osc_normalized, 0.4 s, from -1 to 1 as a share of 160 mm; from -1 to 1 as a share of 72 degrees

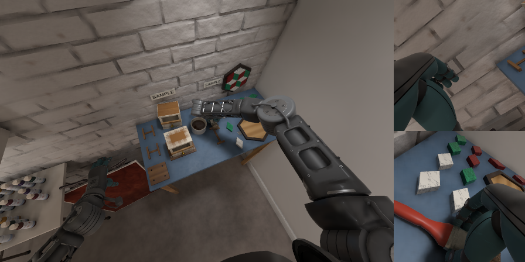R 619 -297 19, 5 -2 -100, -5 -100 2, 33, tips 15 23 124, 24 71 125, 5 71 125, -10 43 56. L 477 282 132, 39 1 -92, -92 1 -39, 96, tips 15 12 123, 21 -106 124, 4 -106 125, -12 -107 122. Camera 220 -24 738, 44 -18 -88, -38 -93 0

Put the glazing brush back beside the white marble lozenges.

[0.000, 0.000, 0.000, 0.000, 0.000, 0.000, -0.01, -0.007, -0.188, 0.033, 0.007, 0.126, 0.014, 0.000, 0.119, 0.020, 0.000, -0.007, 0.012, 0.000, 0.000, 0.000, 0.000, 0.000, 0.000, -1.00, 0.000, 0.000, 0.000, 0.000, 0.000, 0.000, 0.000, 0.000, 0.000, 0.000, 0.000, 0.000]
